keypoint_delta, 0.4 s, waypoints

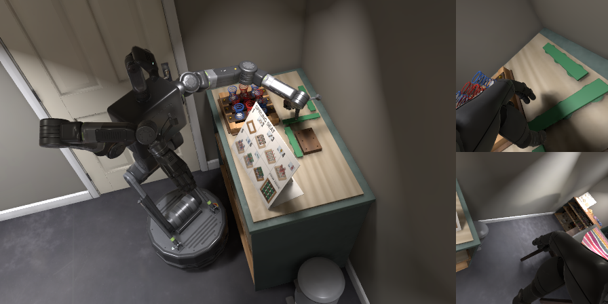R -256 1144 782, 0 100 0, 75 0 -66, 96, tips 15 -12 123, 21 106 124, 4 106 125, -13 107 122, -28 104 102. L 235 1517 1427, -1 100 -1, 20 0 -98, 61, tips 15 -9 124, 24 -84 125, 7 -85 125, -10 -41 66, -22 -39 59. Base. Camera 1607, -6 79 61, 100 8 0

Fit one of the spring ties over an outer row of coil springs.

R500500500 L509515500502500500502500500t500500500i500500500m500500500r500500499l501500500 B500500500
